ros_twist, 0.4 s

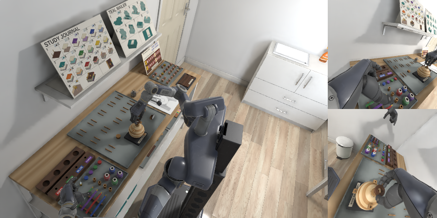R 419 -139 178, -1 -2 -100, 41 91 -2, 28, tips 15 24 124, 24 67 125, 6 67 125, -10 41 59, -21 41 54. L 476 408 246, -17 -76 -63, -93 33 -14, 59, tips 15 3 124, 15 -97 126, 6 -44 74, -10 -41 66, -21 -40 59. Base. Camera 106 822 1321, 12 -70 -70, -94 -31 15

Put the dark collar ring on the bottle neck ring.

right_twist: {linear: {x: -0.001, y: 0.001, z: -0.024}, angular: {x: 0.04, y: -0.02, z: 0.00}}
right_gripper: {position: 0.014}
right_thumb: {thumb_x: 0.000, thumb_y: 0.000, thumb_z: 0.000}
right_index: {index_x: 0.000, index_y: 0.000, index_z: 0.000}
right_middle: {middle_x: 0.000, middle_y: 0.000, middle_z: 0.000}
right_ring: {ring_x: 0.000, ring_y: 0.000, ring_z: 0.000}
right_little: {little_x: 0.000, little_y: 0.000, little_z: 0.000}
left_twist: {linear: {x: 0.000, y: 0.000, z: 0.000}, angular: {x: 0.00, y: 0.00, z: 0.00}}
left_gripper: {position: 0.059}
left_thumb: {thumb_x: 0.000, thumb_y: 0.000, thumb_z: 0.000}
left_index: {index_x: 0.000, index_y: 0.000, index_z: 0.000}
left_middle: {middle_x: 0.000, middle_y: 0.000, middle_z: 0.000}
left_ring: {ring_x: 0.000, ring_y: 0.000, ring_z: 0.000}
left_little: {little_x: 0.000, little_y: 0.000, little_z: 0.000}
cmd_vel: {linear: {x: 0.000, y: 0.000}, angular: {z: 0.000}}
